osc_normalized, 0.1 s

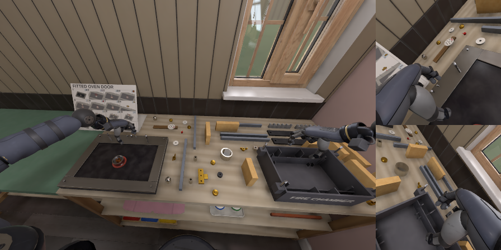R 508 -401 185, 0 0 -100, 82 57 0, 63, tips 15 8 124, 23 86 126, 6 86 125, -10 40 66, -21 39 60. L 535 395 105, -3 -8 -100, -94 33 0, 65, tips 15 -7 125, 23 -88 126, 6 -88 125, -10 -40 66, -22 -39 59. Base. Head 8 42. Camera 133 13 600, 73 11 -67, 14 -99 0

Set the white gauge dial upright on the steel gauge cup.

[0.000, 0.000, 0.000, 0.000, 0.000, 0.000, -0.32, 0.000, 0.000, 0.000, 0.000, 0.000, 0.000, 0.000, 0.000, 0.000, 0.000, 0.000, 0.000, 0.000, 0.000, 0.000, 0.127, -0.060, -0.008, 0.000, 0.000, 0.000, -0.17, 0.008, -0.064, 0.000, 0.000, 0.024, 0.000, 0.000, 0.026, 0.000, 0.000, 0.000, 0.000, 0.000, 0.000, 0.000, 0.000, 0.000, 0.000, 0.000, 0.000]
